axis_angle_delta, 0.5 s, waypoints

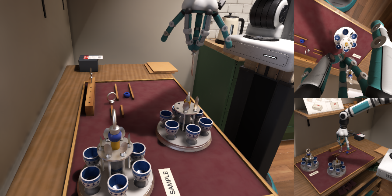R 528 116 305, 5 5 -100, 68 73 7, 3, tips 0 -10 147, 100 -33 139, 7 7 147, -6 7 149, -100 -33 139. Base. Camera 937 601 431, -42 -79 -45, -89 45 4

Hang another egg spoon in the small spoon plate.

position: 0.6 1.0 -9.5; rotation: 0.99 0.01 -0.11 0.5; gripper: 0.0; thumb: 0.0 0.5 -0.2; index: -0.1 0.1 0.1; middle: -0.3 -0.4 -0.2; ring: 0.5 -0.7 -0.4; little: 0.0 0.0 0.0
base: 0.0 0.0 0.0
